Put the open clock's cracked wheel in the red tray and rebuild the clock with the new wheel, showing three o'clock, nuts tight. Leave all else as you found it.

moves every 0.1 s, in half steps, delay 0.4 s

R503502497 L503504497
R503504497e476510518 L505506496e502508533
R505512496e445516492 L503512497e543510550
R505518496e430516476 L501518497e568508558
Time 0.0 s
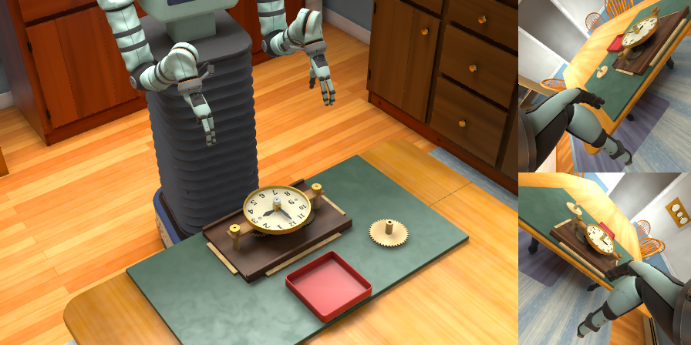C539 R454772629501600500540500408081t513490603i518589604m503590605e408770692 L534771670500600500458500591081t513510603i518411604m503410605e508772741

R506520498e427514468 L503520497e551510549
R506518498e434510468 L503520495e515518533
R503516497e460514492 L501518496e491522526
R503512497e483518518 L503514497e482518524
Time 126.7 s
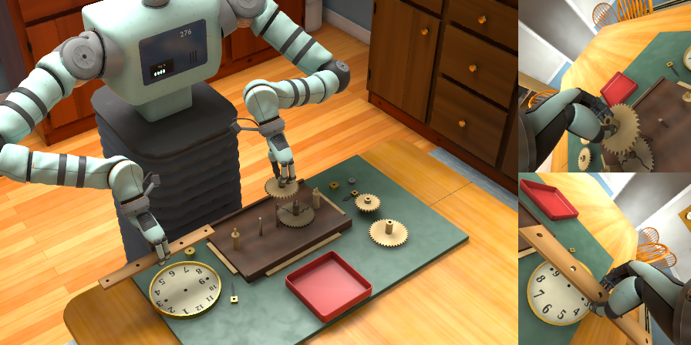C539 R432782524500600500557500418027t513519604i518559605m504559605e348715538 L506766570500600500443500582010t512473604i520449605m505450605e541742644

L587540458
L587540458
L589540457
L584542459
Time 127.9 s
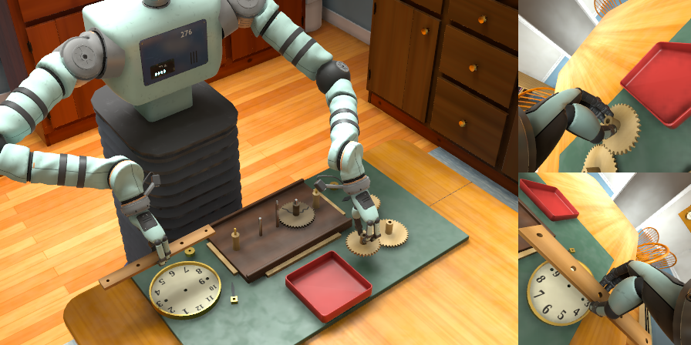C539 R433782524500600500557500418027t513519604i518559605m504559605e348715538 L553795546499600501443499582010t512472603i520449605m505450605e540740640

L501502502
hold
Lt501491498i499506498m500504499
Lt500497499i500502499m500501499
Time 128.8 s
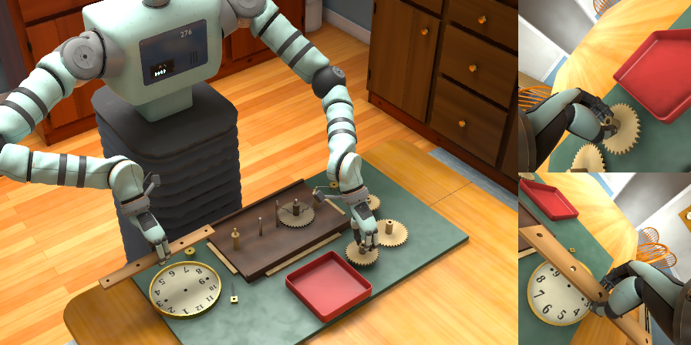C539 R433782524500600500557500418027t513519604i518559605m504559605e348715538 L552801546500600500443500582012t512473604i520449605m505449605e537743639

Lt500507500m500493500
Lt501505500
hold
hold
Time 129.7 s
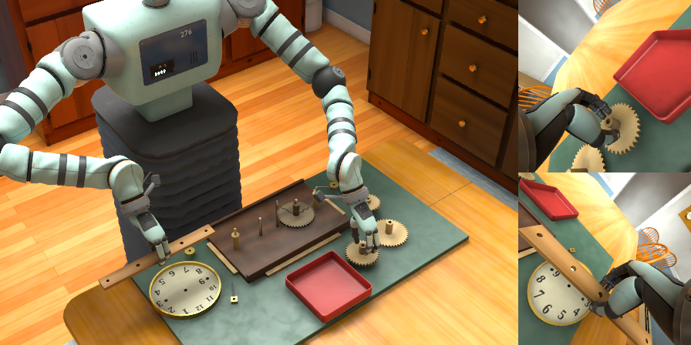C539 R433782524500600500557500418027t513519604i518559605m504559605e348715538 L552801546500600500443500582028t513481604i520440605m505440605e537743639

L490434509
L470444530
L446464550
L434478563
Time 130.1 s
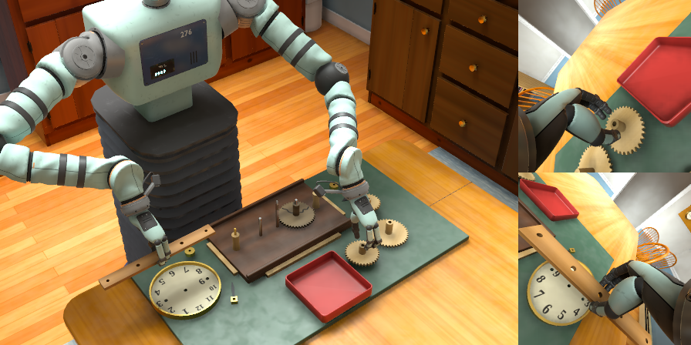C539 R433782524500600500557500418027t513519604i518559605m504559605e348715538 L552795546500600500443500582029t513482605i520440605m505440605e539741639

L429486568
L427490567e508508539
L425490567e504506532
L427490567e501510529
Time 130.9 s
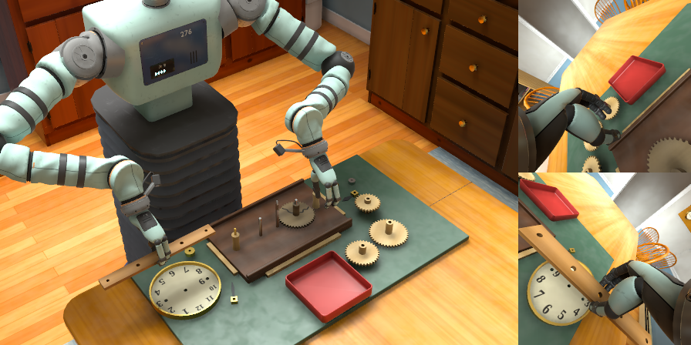C539 R433782524500600500557500418027t513519604i518559605m504559605e348715538 L528780568500600499443501582029t513482605i520440605m505440605e545742656

L487568512
L499564503
L501550502e497504503
L501536502
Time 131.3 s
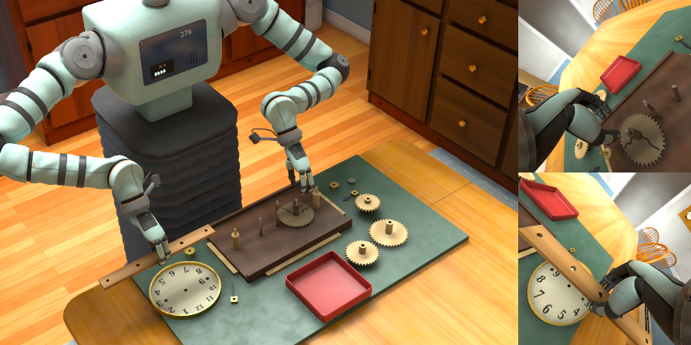C539 R433782524500600500557500418027t513519604i518559605m504559605e348715538 L514783581500600500443500582029t513482605i520440605m505440605e542748662

L501522502
L501512502
hold
hold
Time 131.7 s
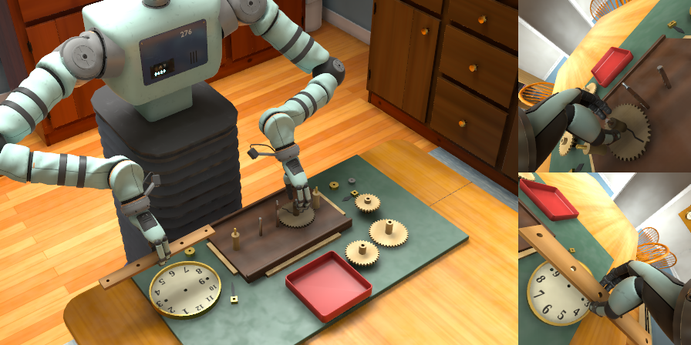C539 R433782524500600500557500418027t513519604i518559605m504559605e348715538 L513795581500600500443500582029t513482605i520440605m505440605e539752665

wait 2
Lt500493500i500506500m500505501
L499502503t500488500i500511500m500510500
Lt500494500i500505500m500504500
Lt500493498i499503499m500503499
Lt501489496i499505498m500505498
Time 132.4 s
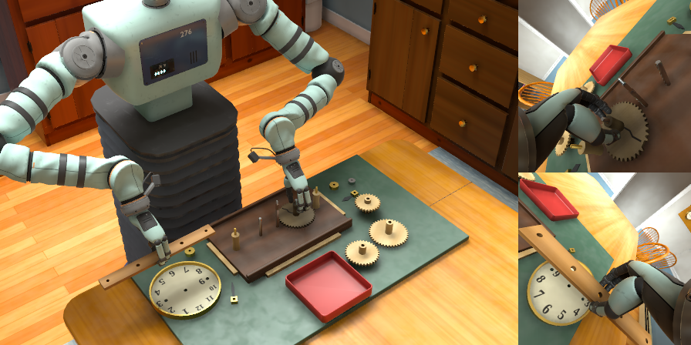C539 R433782524500600500557500418027t513519604i518559605m504559605e348715538 L514797581500600500443500582029t513482605i520440605m505440605e539752665

Lt501487496i499507498m500506498
L501496502
L501486502
L500468500
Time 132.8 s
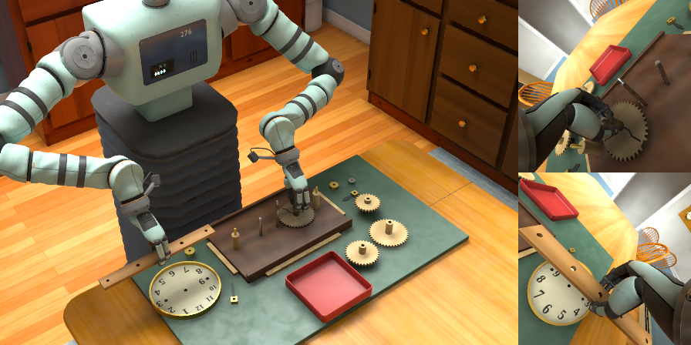C539 R433782524500600500557500418027t513519604i518559605m504559605e348715538 L513797581500600500443500582014t513474605i520447605m505447605e539752665

L500450500
L501436502t502488496i498507498m500505498
L501428502t502487496e517474480
L503428495t502486496i498508498m500506498e518470471
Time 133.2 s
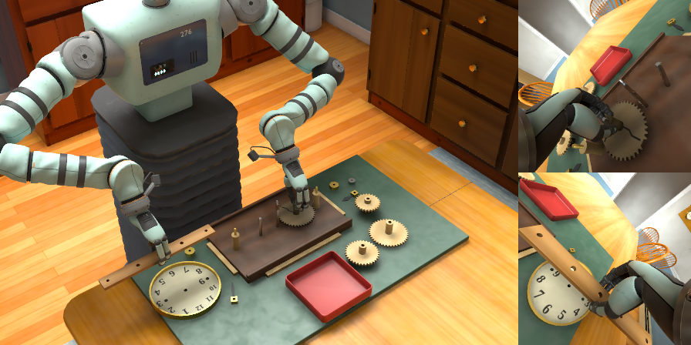C539 R433782524500600500557500418027t513519604i518559605m504559605e348715538 L513796581500600500443500582011t512472604i520448605m505448605e539752665

L505432484500502500500
L511456461500504500500i499509497
L520496431500506500500
L526524414500508500500
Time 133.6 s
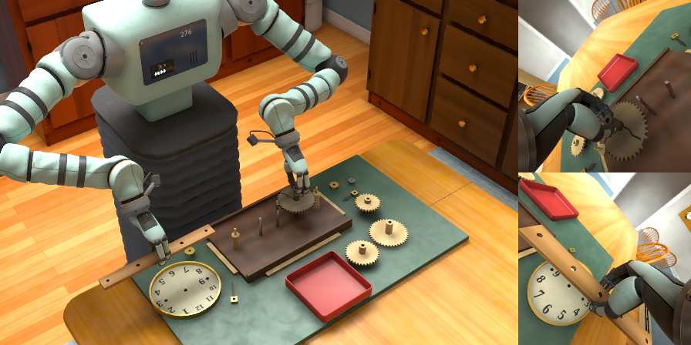C539 R433782524500600500557500418027t513519604i518559605m504559605e348715538 L513782581500600500443500582010t513471604i520448605m505449604e542748663

L526534410500508500500
L528536409497508499500
L529536411497508499500
L527538412498508501500
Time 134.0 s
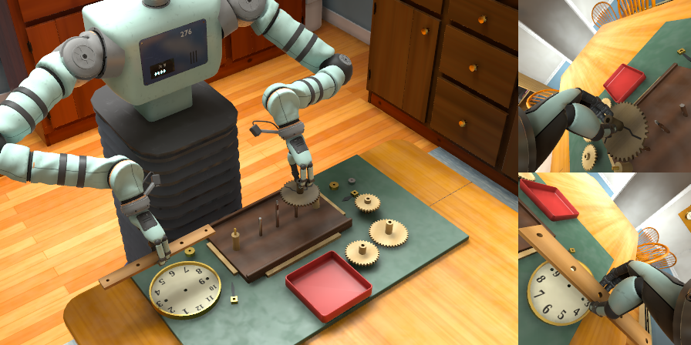C539 R433782524500600500557500418027t513519604i518559605m504559605e348715538 L516773572500600500445500584010t513471604i520448605m506449605e543744654

L527538412497508499500
L528536414497508499500
L525534419497508499500
L521530433497506499500
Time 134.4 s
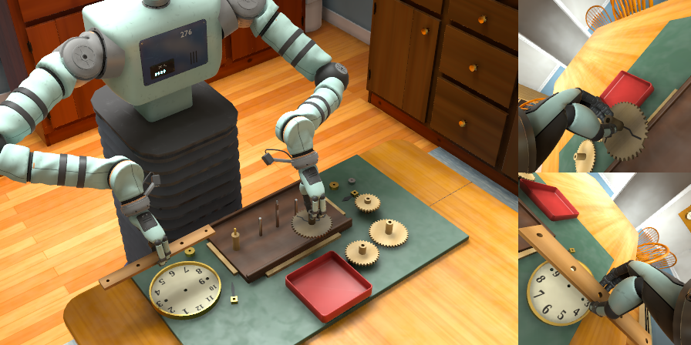C539 R433782524500600500557500418027t513519604i518559605m504559605e348715538 L522780551500600501450499587010t513471604i520448605m506449605e539743641

L517522453497504499500
L511514474
L504506492497502499500
hold
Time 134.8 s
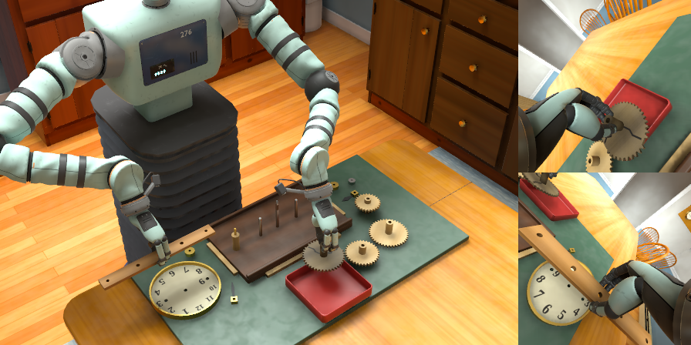C539 R433782524500600500557500418027t513519604i518559605m504559605e348715538 L528788532499600502456498590010t513471604i520448605m506449605e530739626

hold
L501502502
hold
hold
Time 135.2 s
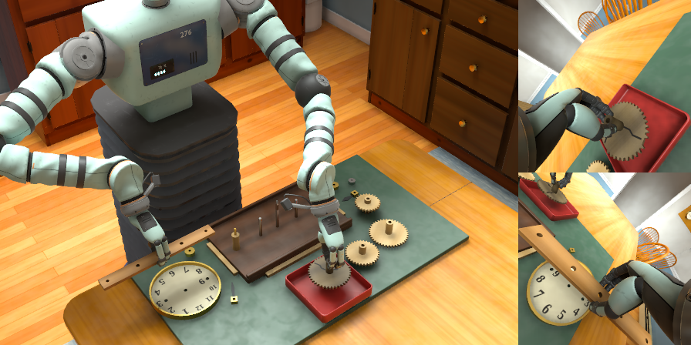C539 R432782524500600500557500418027t513519604i518559605m504559605e348715538 L530791524500600501458499591010t513471604i520448605m506449605e525737619

L501514502
L501526502
L501530502498500501500
L501532504
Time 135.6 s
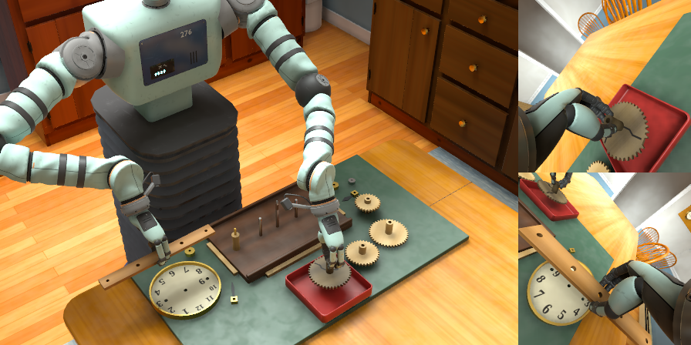C539 R433782524500600500557500418027t513519604i518559605m504559605e348715538 L530791524500600501458499591010t513471604i520448605m506449605e525737619

L501530504
L499524504
L501514502
L501506502
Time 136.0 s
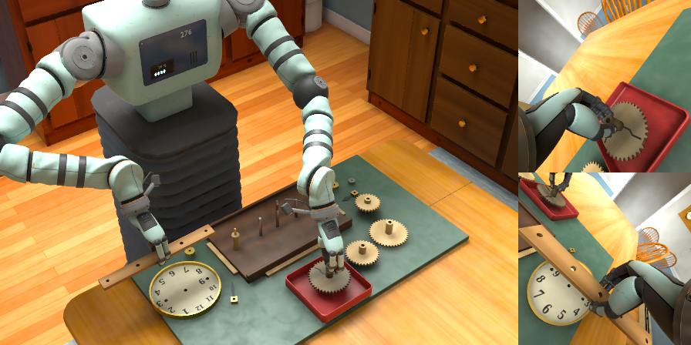C539 R433782524500600500557500418027t513519604i518559605m504559605e348715538 L530795524500600500458500591010t513471604i520448605m506449605e524738619

hold
hold
Lt501490496i499506498m499504498
Lt500497499i500502499m500501499
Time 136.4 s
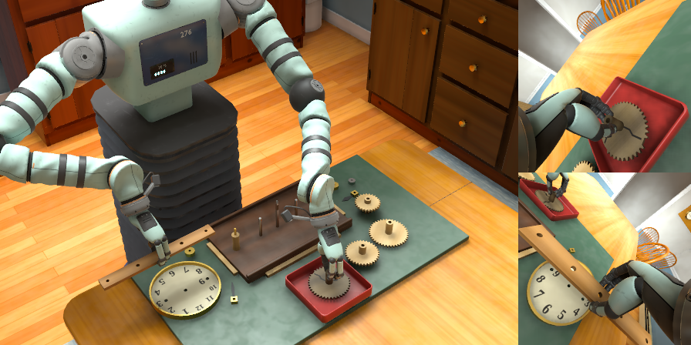C539 R433782524500600500557500418027t513519604i518559605m504559605e348715538 L531800524500600500458500591010t513471604i520448605m506449605e521740618

Lt500501500i500499500m500499500
Lt500501500i500499500
Lt500501500i500498500m500498500
Lt500502500i500498500m500497500
Lt500506500i500495500m500494500
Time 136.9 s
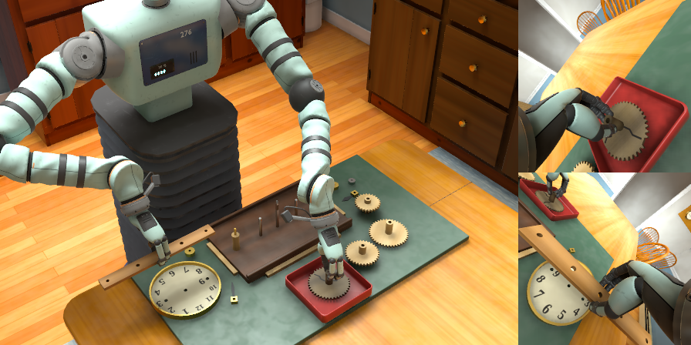C539 R433782524500600500557500418027t513519604i518559605m504559605e348715538 L530800524500600500458500591011t513472604i521448605m505449605e521740618

Lt500508500i500494500m500493500
hold
Li499497500
hold
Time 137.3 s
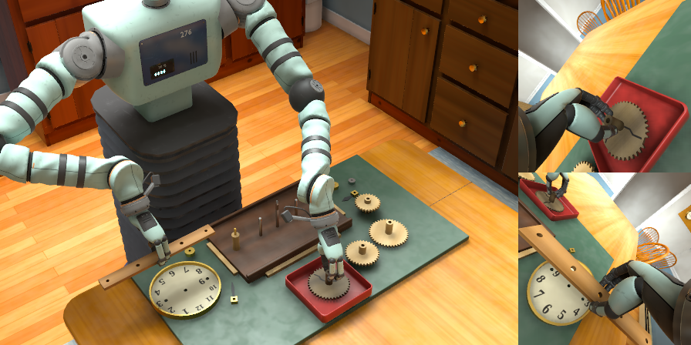C539 R433782524500600500557500418027t513519604i518559605m504559605e348715538 L530800524500600500458500591015t512474605i521446605m506447605e521740618

hold
hold
hold
L501498502
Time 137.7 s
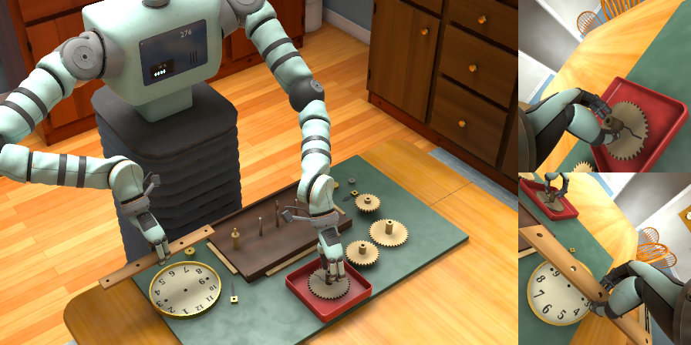C539 R433782524500600500557500418027t513519604i518559605m504559605e348715538 L530800524500600500458500591029t512482605i520440605m506440605e521740618

L501482502
L501464504e522482504
L507446508
L514436517500498500500
L537458539500494500500
L561488561500492500500
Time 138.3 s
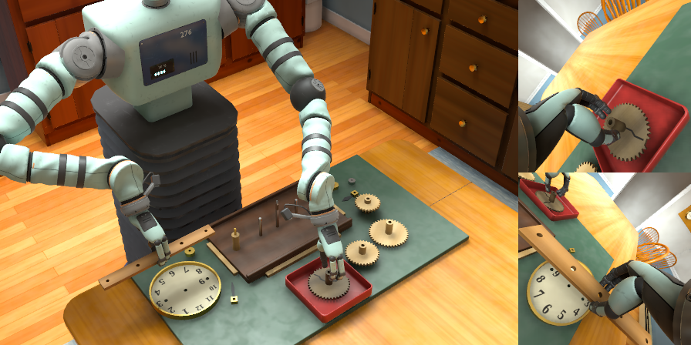C539 R433782524500600500557500418027t513519604i518559605m504559605e348715538 L530797524500600500458500591029t512482605i520440605m506440605e522739618

L571504572501492502500
L571508574501492502500
L571508572500492500500e545494564
L571508572500492500500
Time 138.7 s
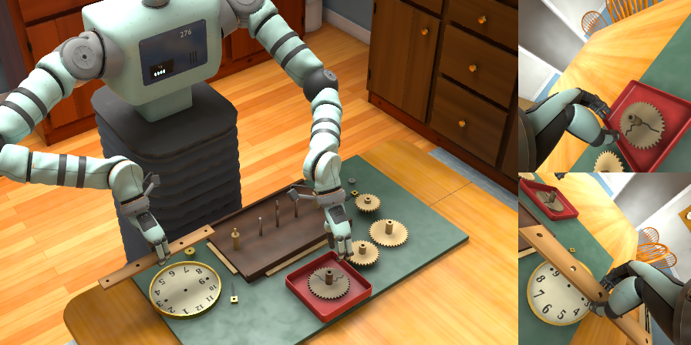C539 R432782524500600500557500418027t513519604i518559605m504559605e348715538 L536787530500600500455500589029t512482605i520440605m506440605e531737624

L571508572502490499500
L568508571500490500500
L565508568500492500500
L559512561500494500500
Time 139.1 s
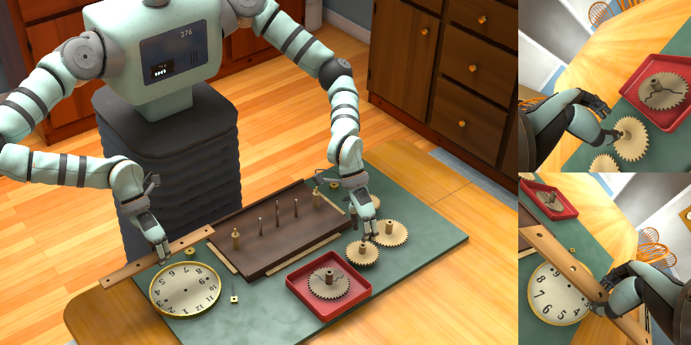C539 R433782524500600500557500418027t513519604i518559605m504559605e348715538 L552788546500600499450500586029t512482605i520440605m506440605e541738639

L540520542500496500500
L521526521
L509518508502498499500
hold
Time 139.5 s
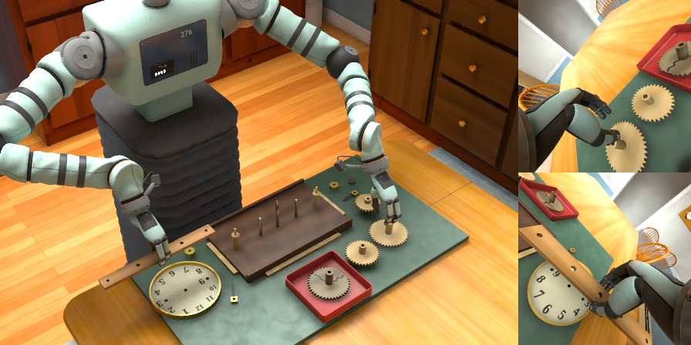C539 R433782524500600500557500418027t513519604i518559605m504559605e348715538 L567789561500600500444500583029t512482605i520440605m506440605e547737653

L499502503
hold
hold
hold
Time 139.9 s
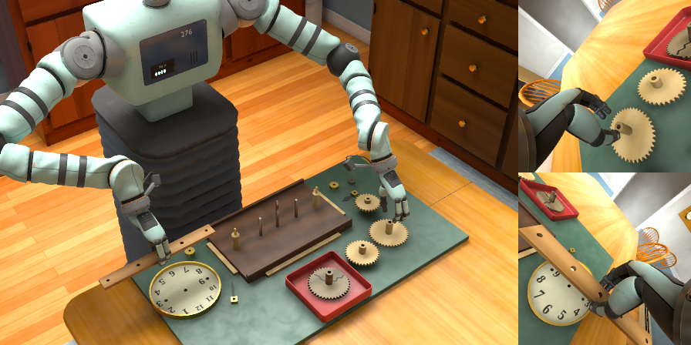C539 R433782524500600500557500418027t513519604i518559605m504559605e348715538 L572793566500600500443500582029t512482605i520440605m506440605e548737657

L501518502
L501534504
L499536503
Rt503518495 L499532503
L499520503
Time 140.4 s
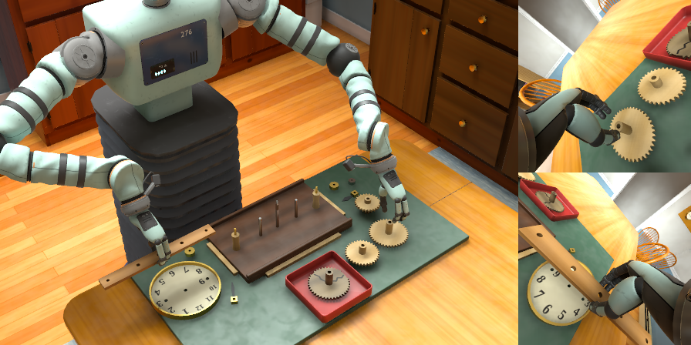C539 R433782524500600500557500418027t513519604i518559605m504559605e348715538 L572794566500600500443500582029t512482605i520440605m506440605e548738657

hold
hold
L500500500
hold
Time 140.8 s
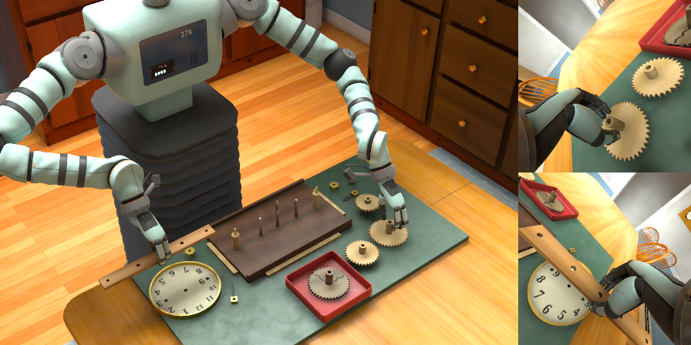C539 R433782524500600500557500418027t513519604i518559605m504559605e348715538 L572801566500600501443499582029t512482605i520440605m506440605e546740656

Rt500519495 Lt501496500i500503500m500502501
Lt501490500i500509500m500507501
Lt500488500i500512500m500512500
Lt500496499i500502499m500502499
Lt500492497i500504498m500504498
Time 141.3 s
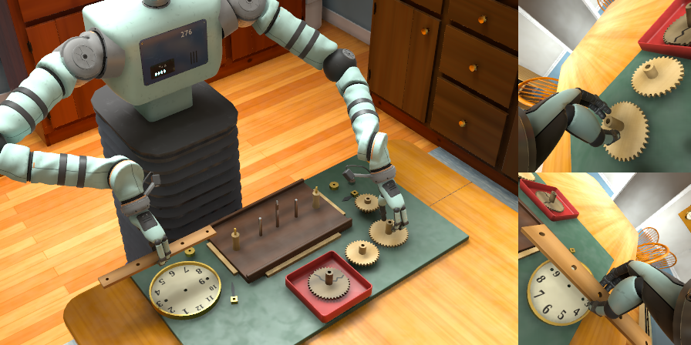C539 R433782524500600500557500418027t514519604i518559605m504559605e348715538 L572801566500600500443500582029t512482605i520440605m506440605e546741656

Lt501487496i499505498m499504498
L499500503m499506498
L499490503i499506498
L498476501t502490497i499508498m500506498
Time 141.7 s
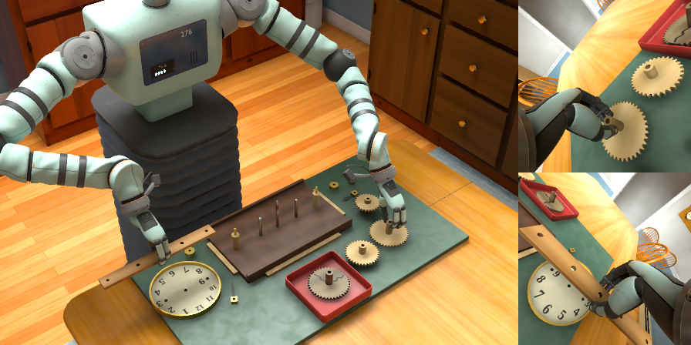C539 R433782524500600500557500418027t513519604i518559605m504559605e348715538 L572801566500600500443500582014t513474604i520447605m506447605e546741656

L490456503
L480440508t502489496
L454442514t501488496
L431450519e514480525
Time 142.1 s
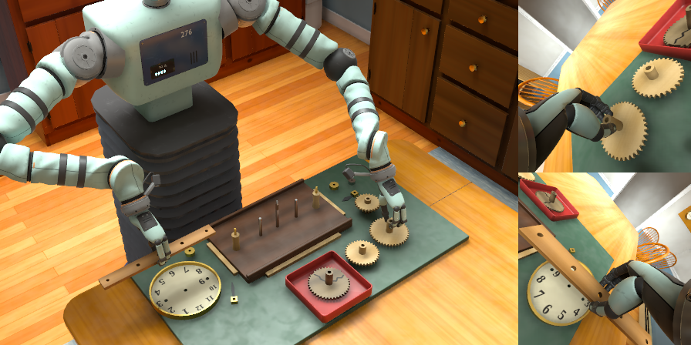C539 R433782524500600500557500418027t513519604i518559605m504559605e348715538 L572799566500600500443500582010t512470604i520448605m505448605e546740657

L415460524i498508497
L408468527
L405474525
L405474525
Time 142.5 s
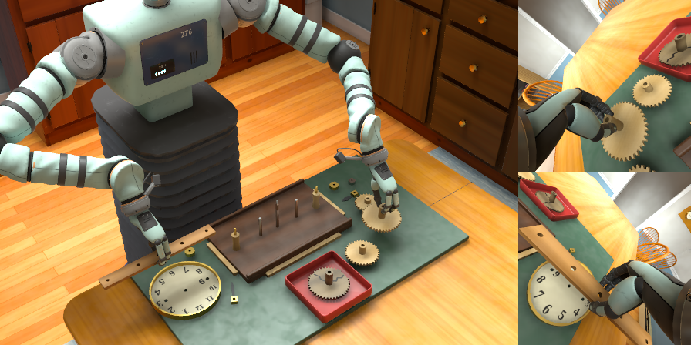C539 R433782524500600500557500418027t513519604i518559605m504559605e348715538 L564787568500600500443500582009t513470604i521448605m505449605e549737661

L405474525
L405474525
L405474525
L408480527
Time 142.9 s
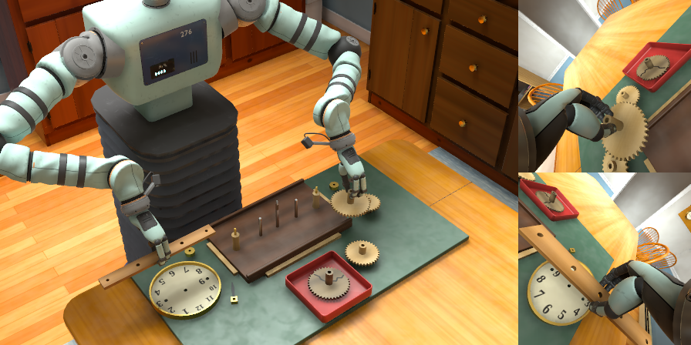C539 R433782524500600500557500418027t513519604i518559605m504559605e348715538 L544779573501600500442500582009t512470604i520449605m505449605e550736665

L423504522
L442526516
L468536510
L491536505
